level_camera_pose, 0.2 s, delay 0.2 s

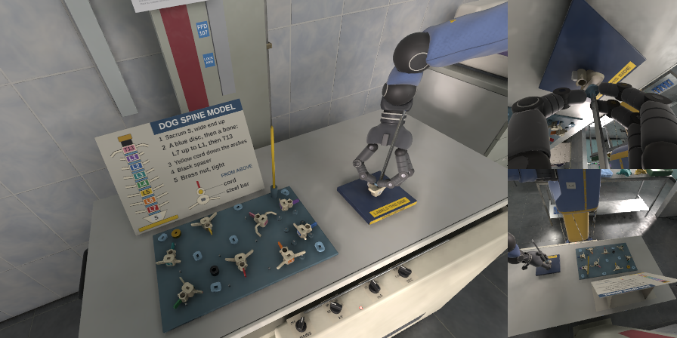R 317 554 513, -13 90 -42, 80 -15 -58, 11, tips 0 -21 159, 15 18 160, -15 7 159. Base. Camera 616, -6 67 74, 100 9 0
R579639378487590458580485442011t500500500i500500500m500500500 B500500500

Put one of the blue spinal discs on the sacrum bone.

R579639378487590458580485442010i500499500
